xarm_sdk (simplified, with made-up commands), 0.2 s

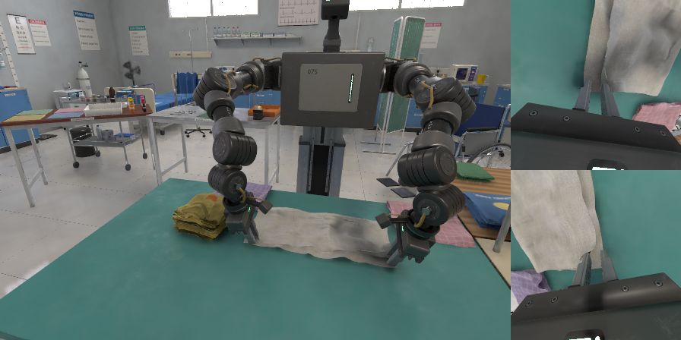R 580 -195 805, -28 24 -93, 95 -4 -30, 19. L 597 172 803, -32 -19 -93, -95 11 31, 18. Base. Camera 1242 -55 1277, -91 -18 -37, -19 98 0
right.set_servo_cartesian([580.1, -194.6, 804.9, -162.0, -12.3, 83.4])
right.set_gripper_position(144)
left.set_servo_cartesian([596.7, 171.9, 802.6, 161.8, -12.6, -92.3])
left.set_gripper_position(143)
base.move(0.0, 0.0, 0.0)

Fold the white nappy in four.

right.set_servo_cartesian([589.5, -194.0, 803.9, -166.1, -12.0, 83.8])
left.set_servo_cartesian([608.9, 170.2, 802.7, 166.4, -12.1, -92.8])
